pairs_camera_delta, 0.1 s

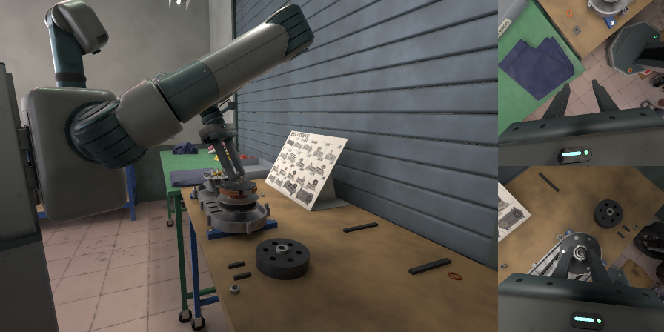R -39 25 797, 40 91 -6, -55 18 -81, 38. L -387 -138 1223, 1 98 21, -17 21 -96, 56. Base. Camera 1188, -1 -98 -21

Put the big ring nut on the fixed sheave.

R: position x=+1 y=+2 z=+1 grip=-10 | L: position x=+0 y=+0 z=+0 | base forward=+0 left=+0 turn_left=+0.0
